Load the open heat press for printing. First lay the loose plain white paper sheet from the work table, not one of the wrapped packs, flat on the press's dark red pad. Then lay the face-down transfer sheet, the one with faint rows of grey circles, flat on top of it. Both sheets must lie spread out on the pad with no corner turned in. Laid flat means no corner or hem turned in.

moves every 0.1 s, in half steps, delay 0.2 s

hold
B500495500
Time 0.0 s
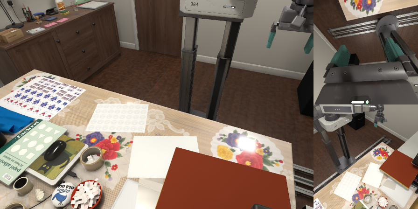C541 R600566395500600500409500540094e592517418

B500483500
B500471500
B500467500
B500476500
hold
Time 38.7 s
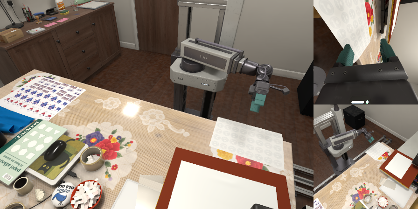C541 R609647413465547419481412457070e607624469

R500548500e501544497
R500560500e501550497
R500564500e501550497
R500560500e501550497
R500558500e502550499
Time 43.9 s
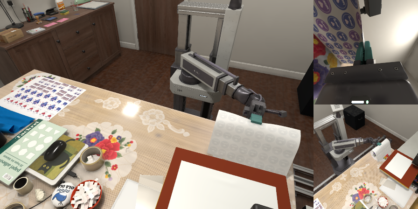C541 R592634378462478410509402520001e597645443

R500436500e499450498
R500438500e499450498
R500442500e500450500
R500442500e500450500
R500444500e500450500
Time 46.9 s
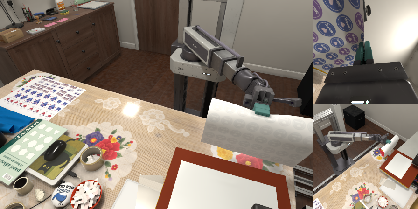C541 R570595344465478409508402521001e580606412

R433500395
R433498395500496500500
R434500397
R440500405500498500500
R448500415500498500500
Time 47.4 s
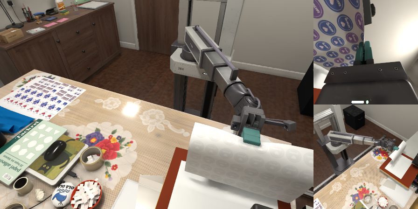C541 R554595319468478408508402521001e566606388

R454500427
R463506443504498498500
R482524483513498495500
R502546524525498491500
R518558559533500489500
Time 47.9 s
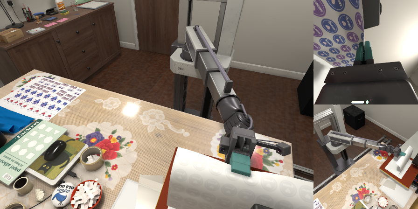C541 R543597303469481407506402518001e557606374

R524564571536500490500
R523568569537500489500
R521572561541500487500
R516574548543500486500
R513574536543500486500
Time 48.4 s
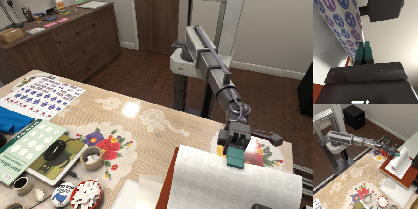C541 R548612318469511406497401489001e561606389

R509574525543500486500
R508572519543500486500
R505570513543500486500
R504566512543500486500
R502562508541500487500
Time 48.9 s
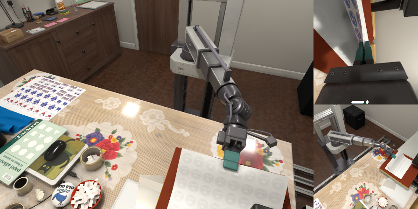C541 R550628325472545415486411457001e561606391

R503554505538500486500
R502542504528500489500
R501526502520500494500
R498514501510500497500
R500506500
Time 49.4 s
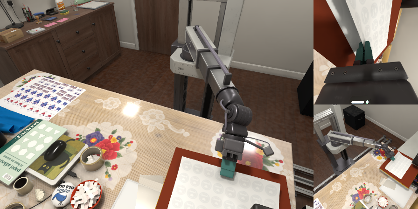C541 R551639326477568431479427435001e560606385

hold
R500500500500500500500
R500500500
hold
hold
R500500500500500500512
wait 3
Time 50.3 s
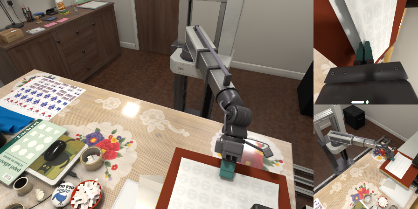C541 R551640326477569432478428434001e560606384

hold
hold
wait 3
R504498507498500501540
R506494515496500502540
R510488531490500503540
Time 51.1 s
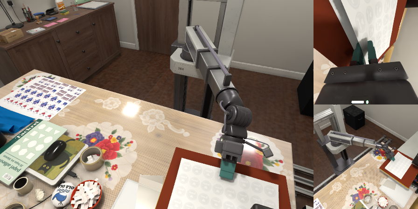C541 R551640326477569432478428434013e560606384

R513484545488500504540
R518480559484500504540
R522478567484500504540
R526476579482500505540
R529476589483500507500
